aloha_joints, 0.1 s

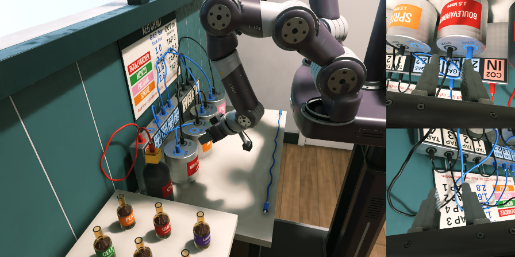R joints 44 21 20 101 -112 -51 50, 477 -364 379, 62 41 -67, -56 83 -1, 34. L joints 8 45 21 137 -26 -68 -14, 408 145 204, 67 -32 -67, 43 90 0, 34. Torso joints 810. Base. Camera 170 891 740, 30 -79 -54, -95 -31 -7
[0.137, 0.794, 0.368, 2.384, -0.451, -1.194, -0.236, 0.36, 0.765, 0.367, 0.344, 1.755, -1.947, -0.895, 0.879, 0.37, 0.810, 0.000, 0.000, 0.000]

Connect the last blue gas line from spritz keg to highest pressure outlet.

[0.169, 0.742, 0.463, 2.375, -0.472, -1.218, -0.264, 0.36, 0.830, 0.347, 0.305, 1.815, -1.997, -0.936, 0.866, 0.37, 0.810, 0.000, 0.000, 0.000]
